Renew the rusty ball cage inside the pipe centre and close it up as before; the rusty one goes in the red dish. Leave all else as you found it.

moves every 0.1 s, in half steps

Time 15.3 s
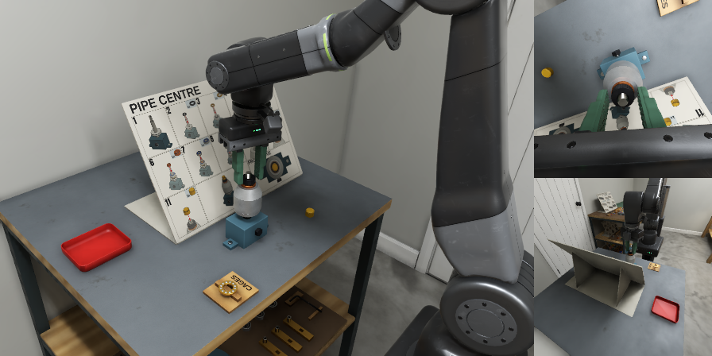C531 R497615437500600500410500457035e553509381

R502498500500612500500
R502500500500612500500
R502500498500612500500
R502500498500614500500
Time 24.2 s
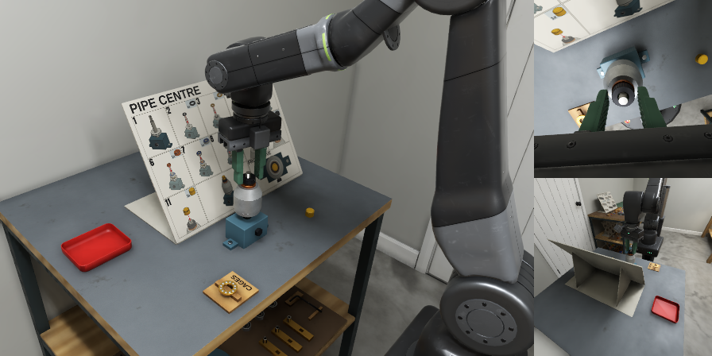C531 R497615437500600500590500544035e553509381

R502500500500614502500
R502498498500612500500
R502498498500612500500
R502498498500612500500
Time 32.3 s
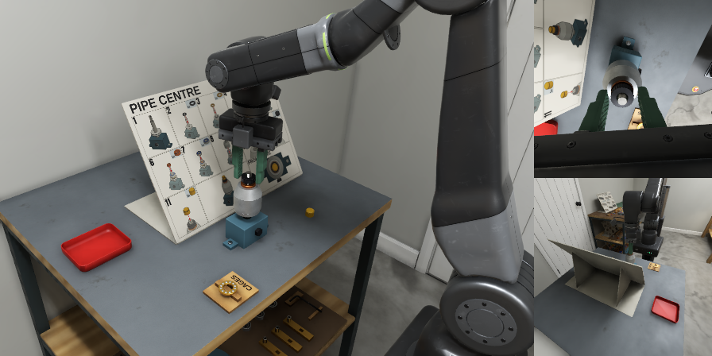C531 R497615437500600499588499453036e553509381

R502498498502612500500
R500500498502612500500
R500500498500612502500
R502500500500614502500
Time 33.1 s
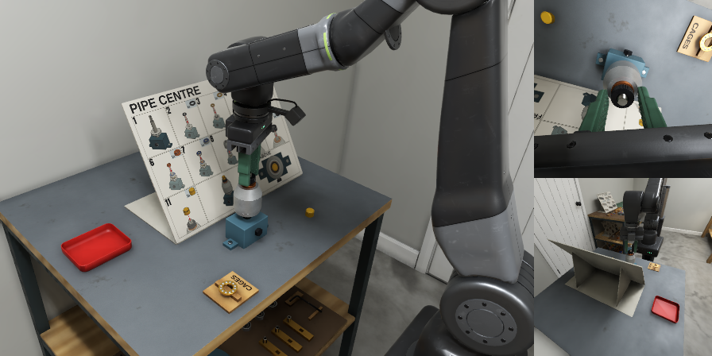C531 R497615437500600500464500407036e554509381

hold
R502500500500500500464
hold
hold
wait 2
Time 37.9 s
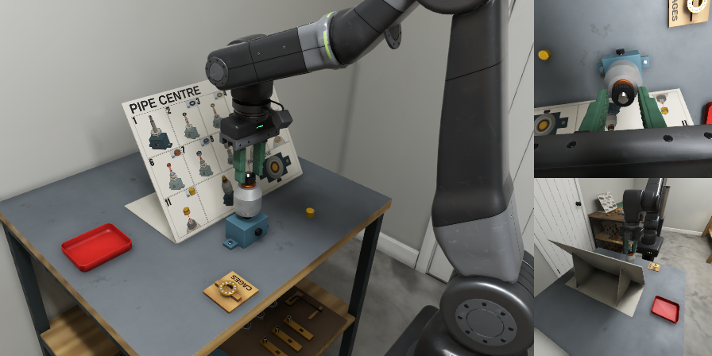C531 R497614437500600500427500431036e554509381

R502500498500588500500
R502500498500608500500
R502500500500612500500
R502498500500612500500
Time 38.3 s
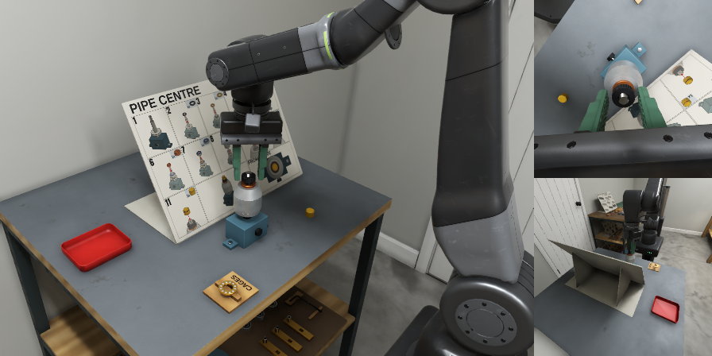C531 R497614437500600500400500497036e554509381

R500498500500612500500
R500498498500614500500
R502500498500614500500
R502500498500612500500
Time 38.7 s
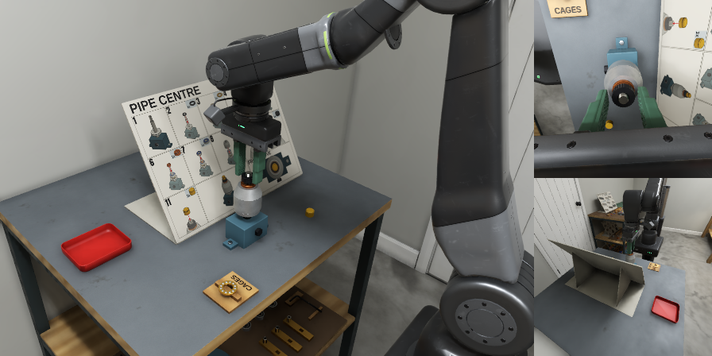C531 R497614437500600500431500572036e554509380

R502498500500612500500
R502498500500612500500
R502500500500612500500
R502500498500612500500
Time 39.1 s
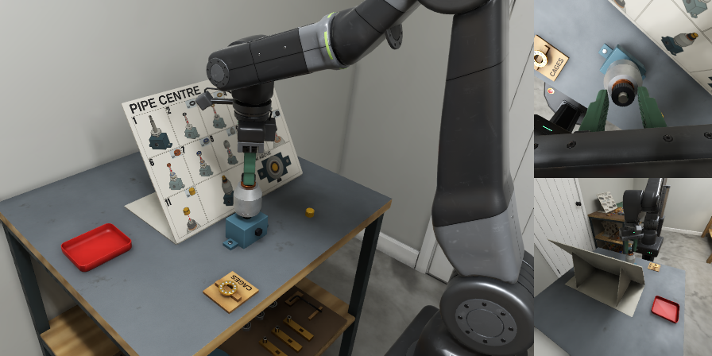C531 R497614437500600500507500600036e554509380

R502500498500612500500
R502498498500612500500
R502498498500612500500
R500498500500612500500
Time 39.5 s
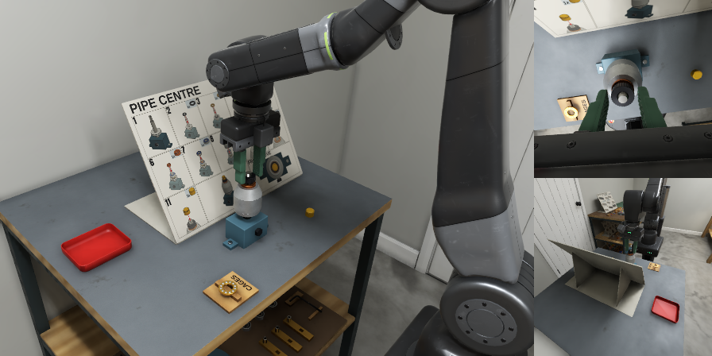C531 R497614437500600500579500562036e554509380

R500500500500614500500
R502500500500614500500
R502498498500612502500
R502498498500612502500
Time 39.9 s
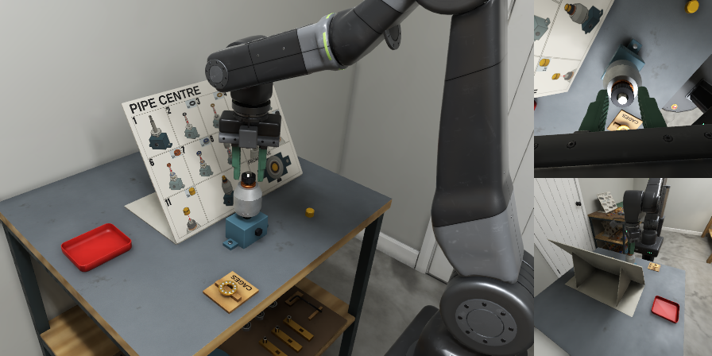C531 R497615437500600500598500482036e554509380

R502500498500612500500
R502500500500612500500
R500498500500612500500
R502498500500612502500
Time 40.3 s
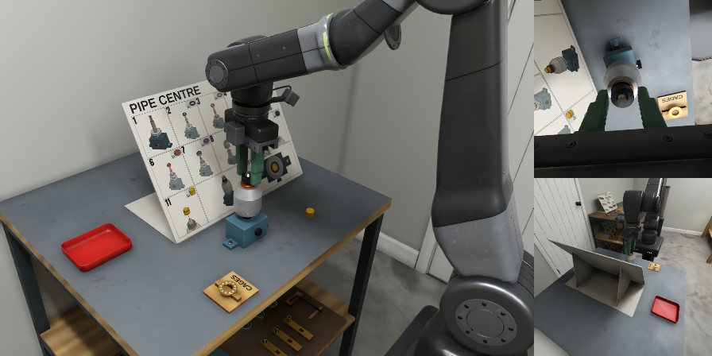C531 R497615437500600500553500415036e554509381

R502500498500612502500
R502500498500612500500
R502498498500606500500
R500498500500566500500
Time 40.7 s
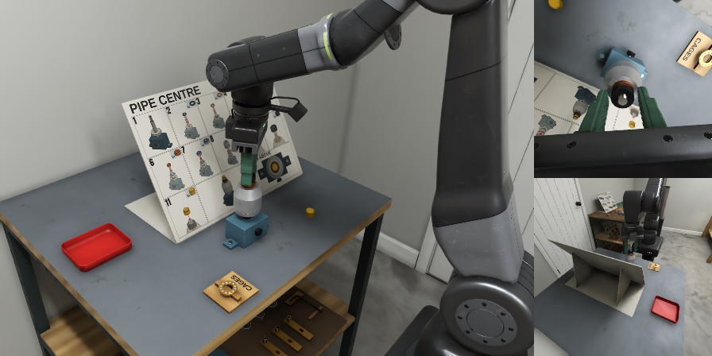C531 R497615437500600500474500403036e554509381

R502498500500524500500
hold
R502498498500500500464
hold
hold
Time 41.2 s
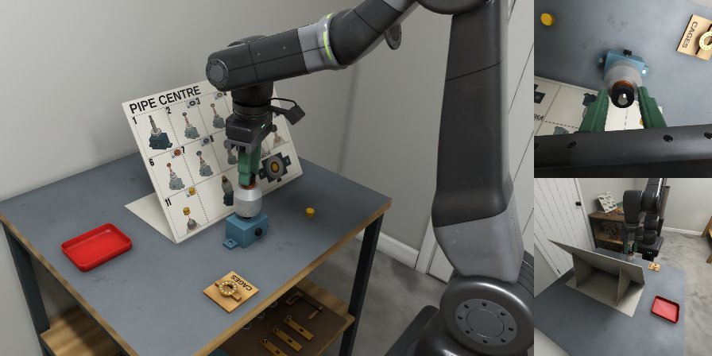C531 R497615437500600500464500407036e554509381

hold
hold
hold
R502500498500492500500
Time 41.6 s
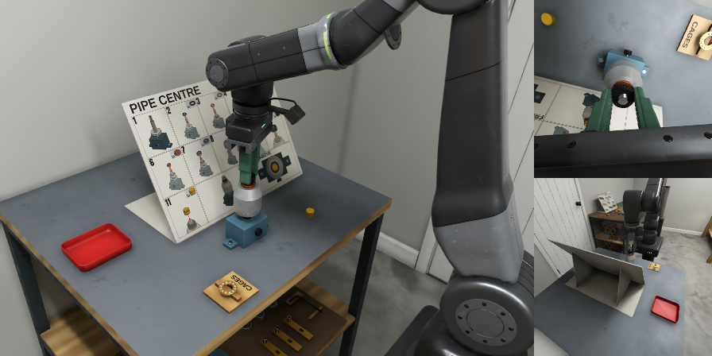C531 R497615437500600500465500406026e554509381

R502498498500456500500
R502498498500418500500
R502498498500398500500
R502496498500396500500
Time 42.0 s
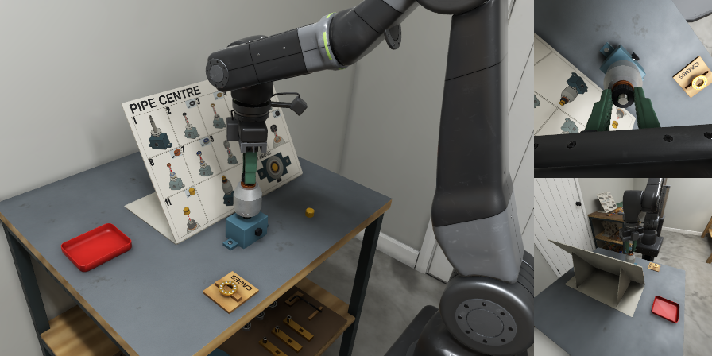C531 R497615437500600500524500403026e554509381

R502496498500396500500
R502496498500394500500
R502496498500394500500
R502496496500394500500
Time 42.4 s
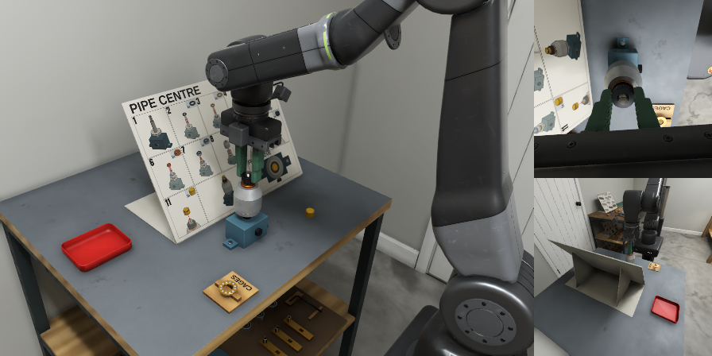C531 R497614438500600500585500448026e554509381

R502496496500394500500
R502496496500394500500
R502496496500394500500
R502496496498396500500
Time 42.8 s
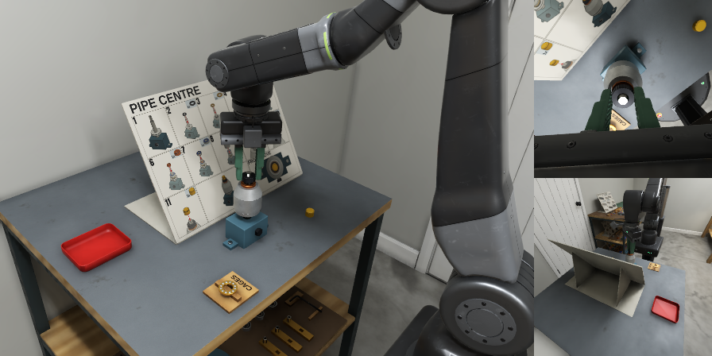C531 R497614438500600501597500524026e554509380

R502496496498396500500
R504496496500394500500
R504496496500394500500
R504496496500394498500
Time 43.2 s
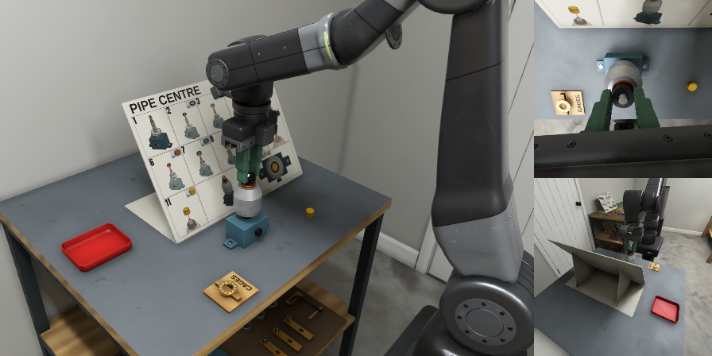C531 R497614438499600500552500585026e554509380

R504496496500394498500
R504494498500394498500
R504494498500396500500
R504494498500402500500
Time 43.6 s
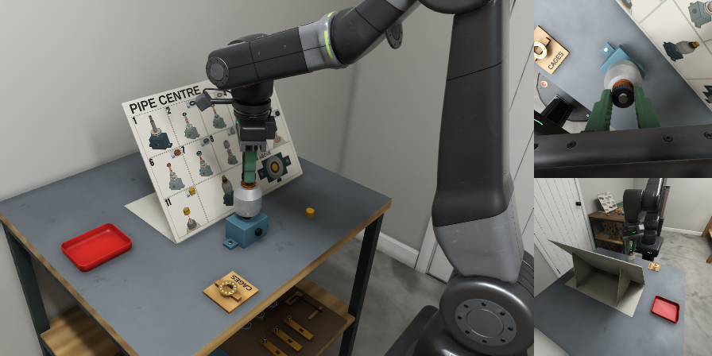C531 R497614437499600500477500597026e554509380

R504498498500438498500
R502498498500478498500
hold
hold
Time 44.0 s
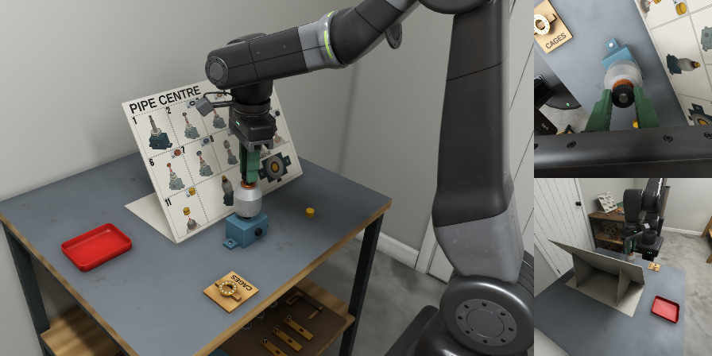C531 R497614437500600500460500592026e554509380

R504482500
R506466502500502500500
R517454513500514500500
R529454529500528500500
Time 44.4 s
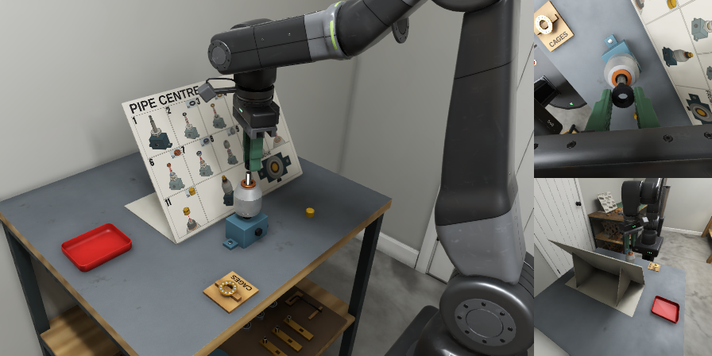C531 R499606439500600500466500594026e557508379

R538474544500536500500
R544502550500538500500
R542528546500540500500
R538542538500540500500
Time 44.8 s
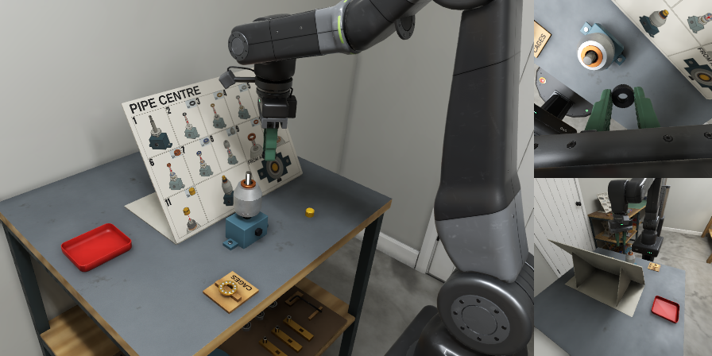C531 R508608449500600500495500600026e558508383

R531550531502540500500
R525554527502540500500
R521556521500538500500
R519560517500538500500
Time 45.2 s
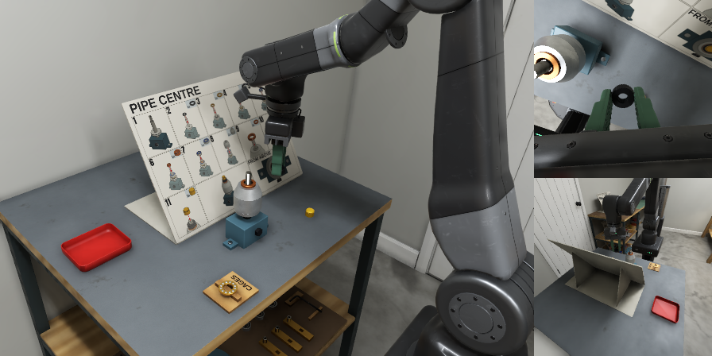C531 R513621455500600499524501597026e555511389

R519562515500540500500
R517564515500540500500
R515568513502540500500
R513570511502538500500
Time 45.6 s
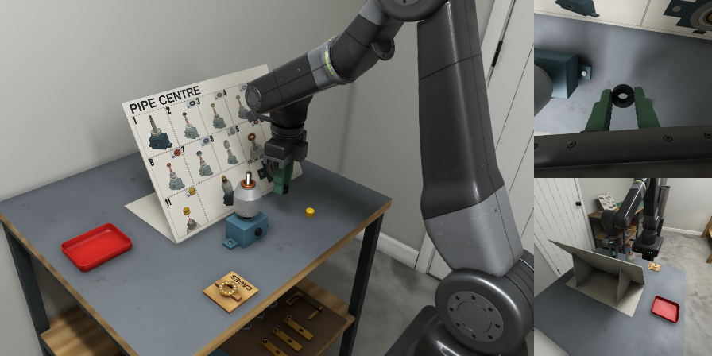C531 R516635458500600500552500586026e551515397

R510572508500536500500
R508568506500532500500
R504552502500518500500
R502534500
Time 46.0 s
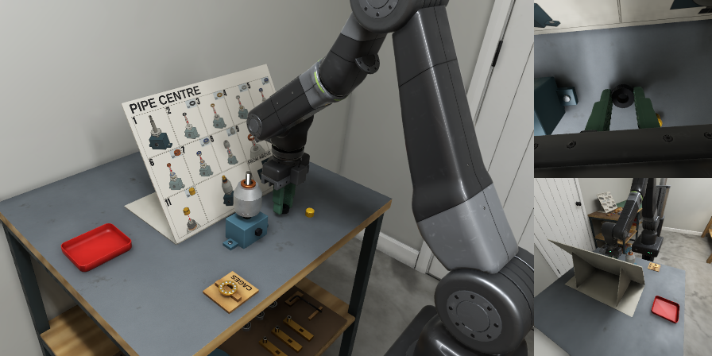C531 R517649460500600499566500575026e545521404

R502516498
hold
hold
R500500498500500500513
hold
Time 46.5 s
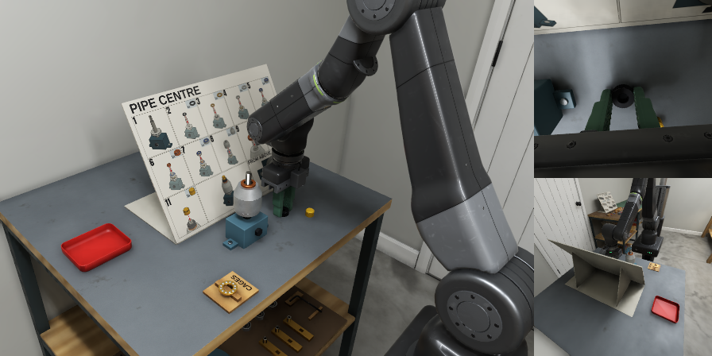C531 R517650460500600500566500575026e544521405

hold
hold
hold
R502498498
R502484498
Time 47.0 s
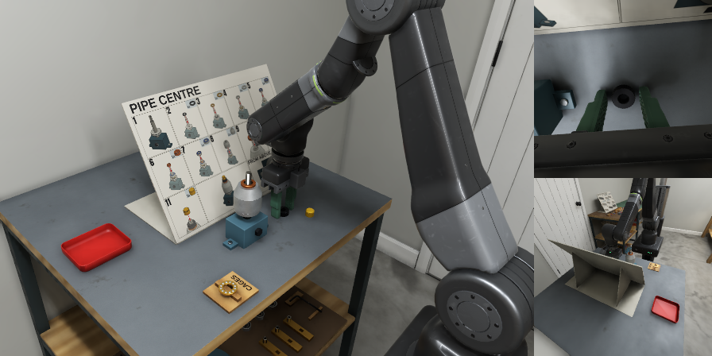C531 R517650460500600500566500575039e544521405

R502460498
R500432498500500500534
R498408496
R493398488
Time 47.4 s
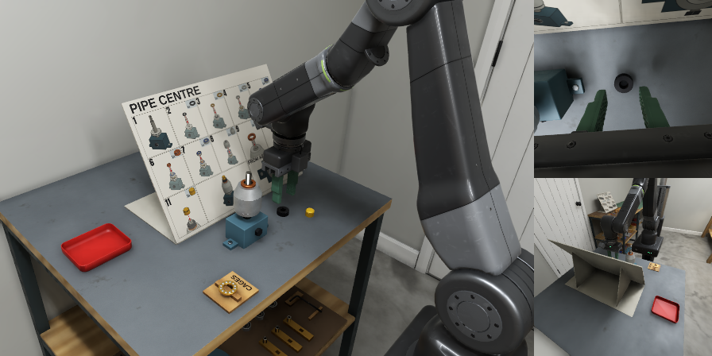C531 R517637459500600500566500575039e550516399

R489396482
R481400473500500500500
R470408461
R458422448
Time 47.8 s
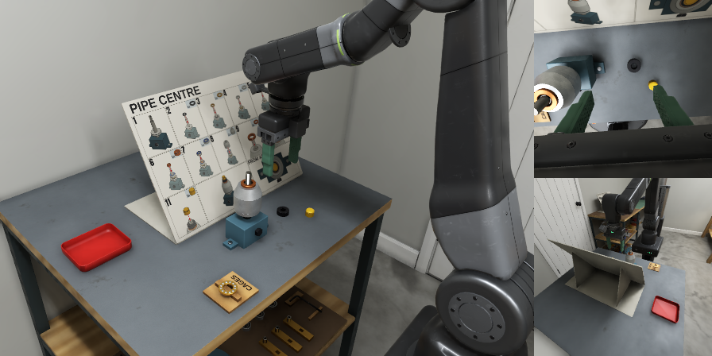C531 R513616454500600500566500575073e557510387

R445440438
R441468437
R443498439
R456524450
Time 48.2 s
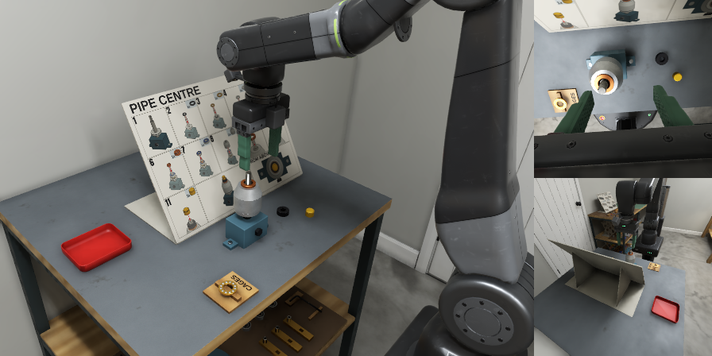C531 R500608441500600500566500575073e557508380

R477544471
R494560490
R500574498
R500570500
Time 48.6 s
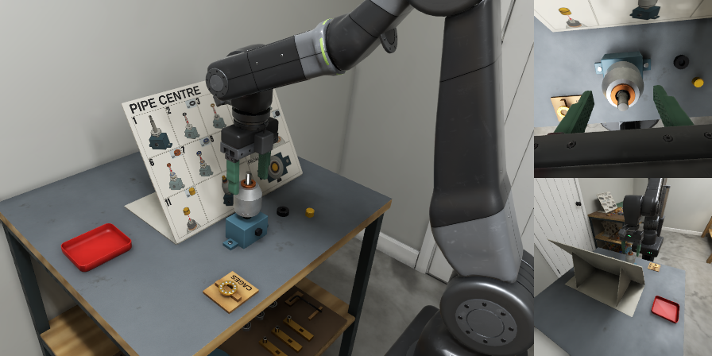C531 R497621437500600500566500575073e551511382

R502554500
R502530498
R502510498
hold
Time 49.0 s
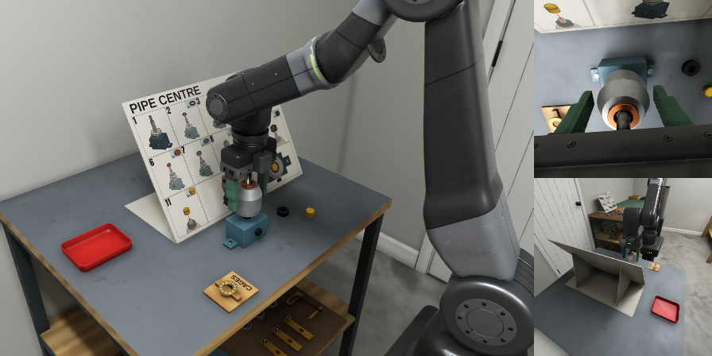C531 R497629437500600500566500575073e547512385

hold
R502500500500500500460
R502500500500500500460
R502498500500500500460
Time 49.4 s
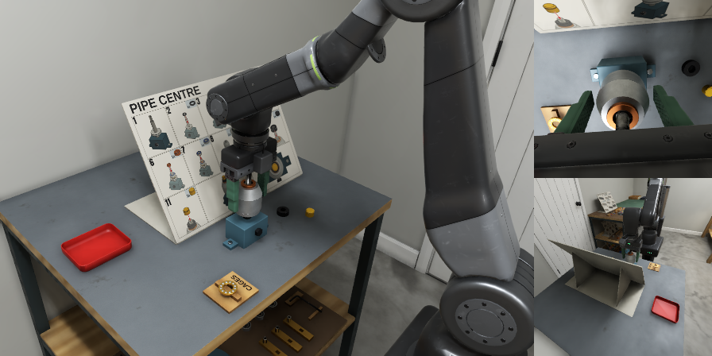C531 R497629437500600500566500575073e547512385

R502498498
hold
R502500498500500500460
R502500498500500500490
R502500498500500500490
R502490498500500500490
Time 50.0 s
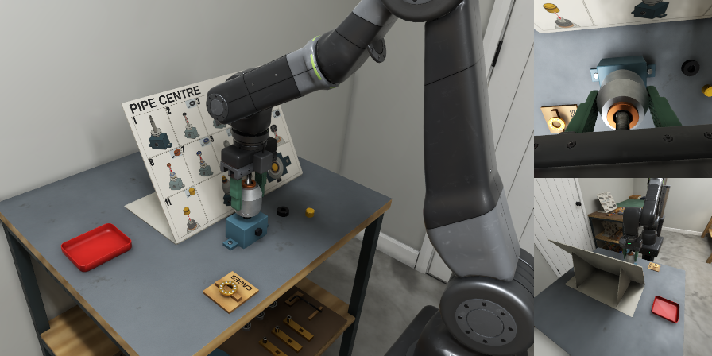C531 R497629437500600500566500575057e547512385

R502476498
R500452500
R500432500
R502418500
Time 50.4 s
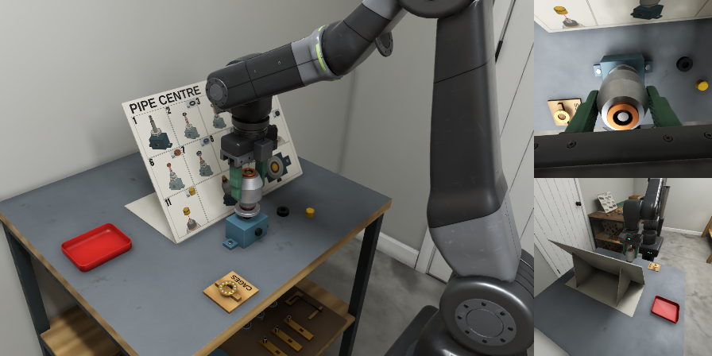C531 R497620437500600500566500575057e551510382

R502416500
R494430494
R479452485
R467476475
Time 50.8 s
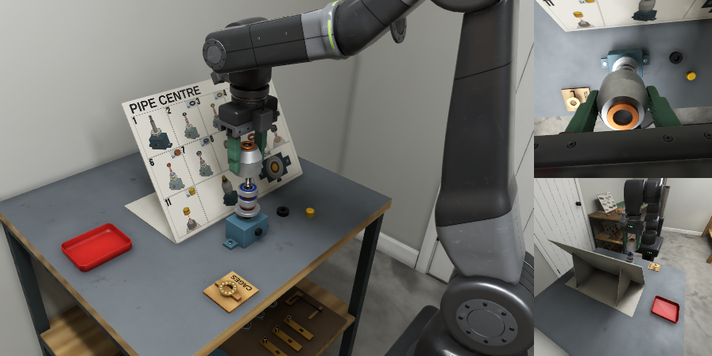C531 R495606436500600500566500575057e556508378

R459496470
R456512468
R461526470
R465534474500500502500
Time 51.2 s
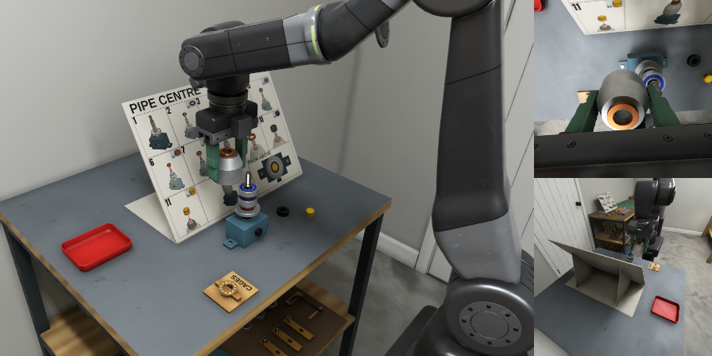C531 R486609430501600500566500575057e551510378

R469540477
R473544481
R477546481
R479548483
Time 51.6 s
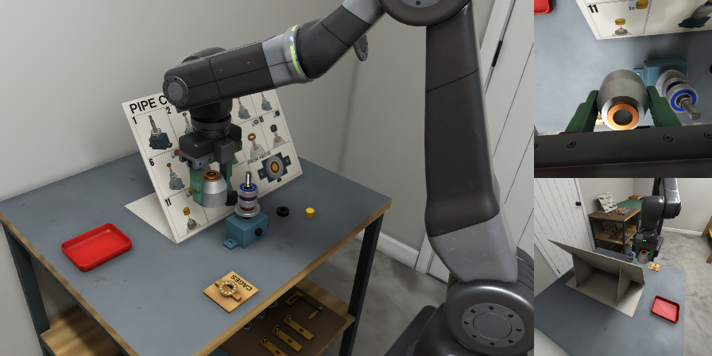C531 R480619425500600500566500575057e544512379

R479548483
R479548483
R479546481
R479546481
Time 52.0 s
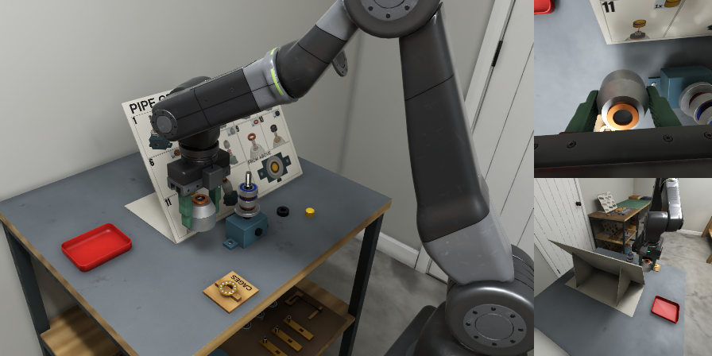C531 R475631422500600500566500575057e536516380

R479548481
R481548485
R487550489
R494546492
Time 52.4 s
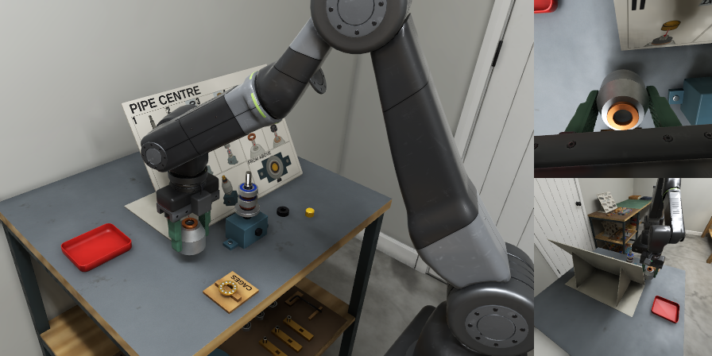C531 R470642418500600500566500575057e528521380

R500536496
R502518500
R504506500
hold
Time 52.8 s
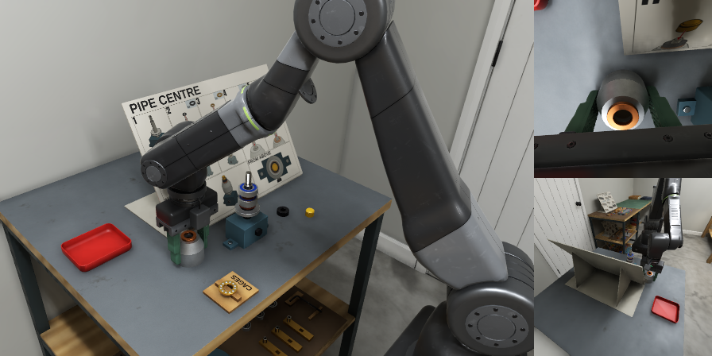C531 R470648418500600500566500575057e524524381

R502496500
hold
R502498500500500500515
hold
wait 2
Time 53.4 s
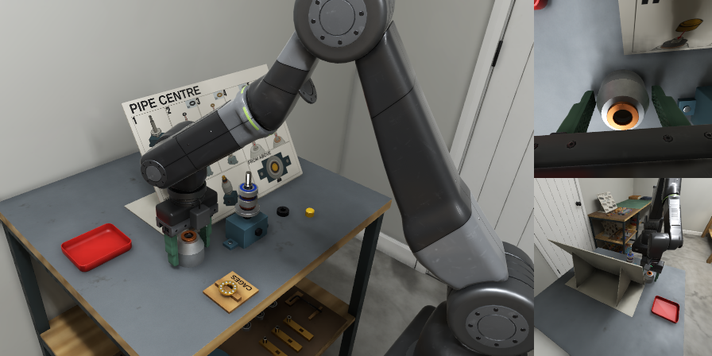C531 R470648418500600500566500575072e524524382

hold
R502500500
R502486500
R502462500
R504434500
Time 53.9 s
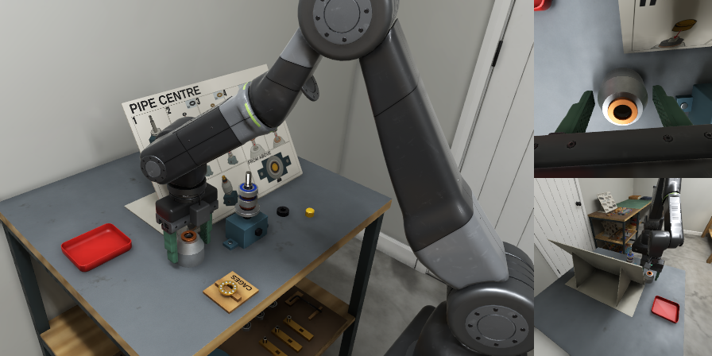C531 R470644418500600500566500575072e526522381

R506412502
R514402509500500500483
R533408521
R547416532
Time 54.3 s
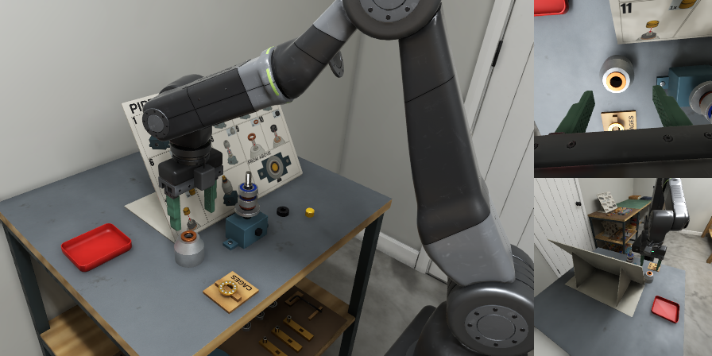C531 R473625420500600500566500575072e538515378

R556420536
R562428539
R568436545
R570460549
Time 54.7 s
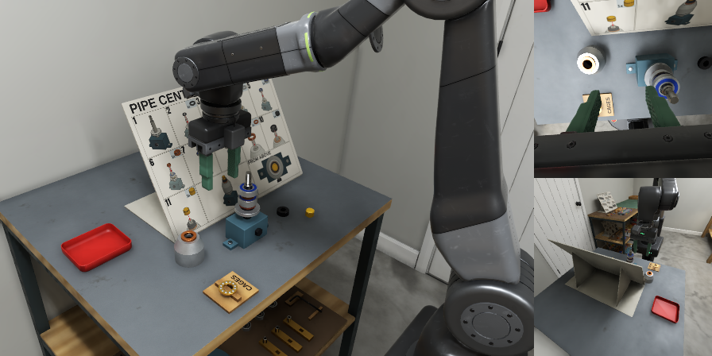C531 R486610429500600500566501575055e551510377

R568490549
R554520538
R531540521
R512558507
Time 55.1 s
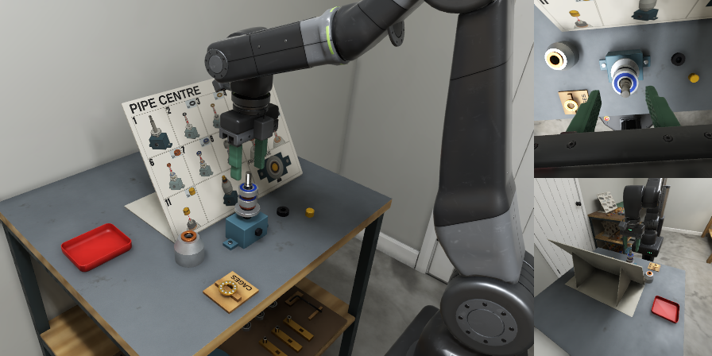C531 R497612437500600499566501575055e554509380

R504570502
R502566500
R502552498
R500530498
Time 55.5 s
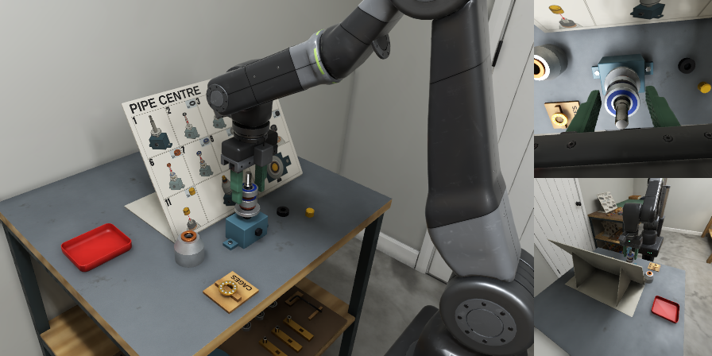C531 R497626437500600500566500575055e549512384

R500512498
hold
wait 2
R502498500500500500460
R502498500500500500460
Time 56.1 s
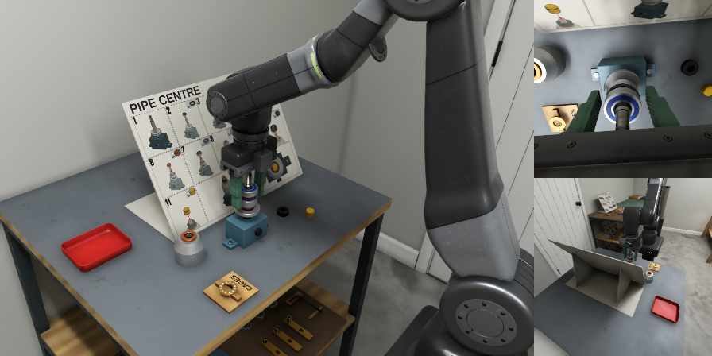C531 R497628437500600500566500575055e548512385

R502498498500500500460
hold
R502498498500500500460
R502500500500500500490
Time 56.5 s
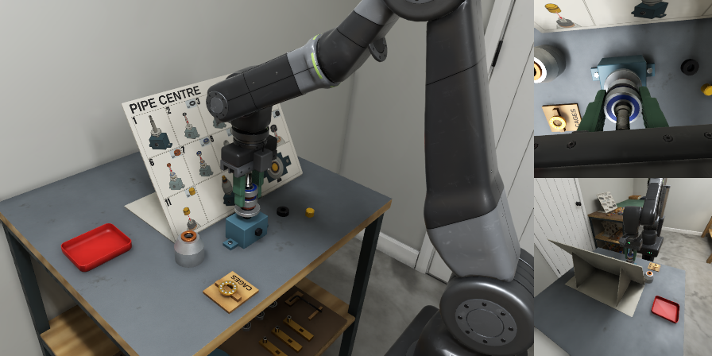C531 R497628437500600500566500575038e548512385

R502492500500500500490
R502478500502500500490
R502456500
R502438498500500502500
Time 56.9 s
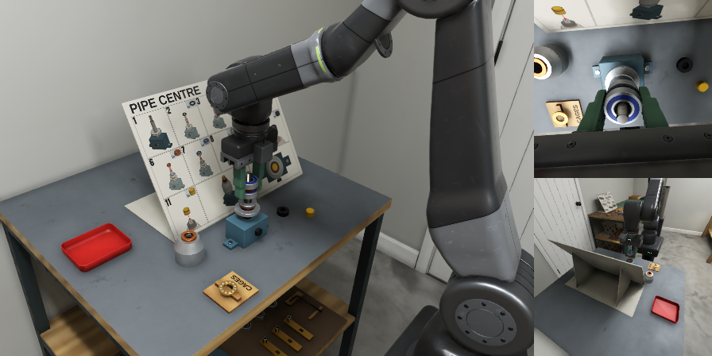C531 R497621437500600500566500575038e550511383

R502430498
R502432500
R514446501
R534466506
